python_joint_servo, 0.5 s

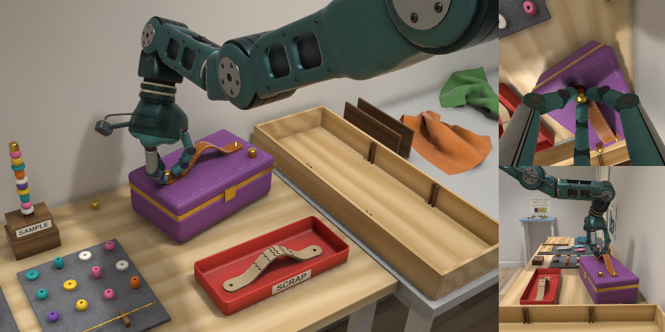R joints 17 50 37 23 -105 53, 588 -132 120, 7 -17 -98, 38 -91 18, 17, tips 0 -17 153, 14 8 152, -14 8 152. Torso joints 770. Base. Camera -95 508 754, 51 -66 -56, -78 -63 3
arm.servo_j([0.294, 0.866, 0.644, 0.403, -1.833, 0.924])
arm.gripper.move(0.017)
arm.move_thumb(0.000, -0.017, 0.153)
arm.move_index(0.014, 0.008, 0.152)
arm.move_middle(-0.014, 0.008, 0.152)
torso.move(0.770)
base.move(0.000, 0.000, 0.000)

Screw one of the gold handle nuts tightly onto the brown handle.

arm.servo_j([0.303, 0.768, 0.843, 0.507, -1.577, 1.642])
arm.gripper.move(0.006)
arm.move_thumb(0.000, 0.007, 0.138)
arm.move_index(-0.013, -0.007, 0.132)
arm.move_middle(0.012, -0.007, 0.132)
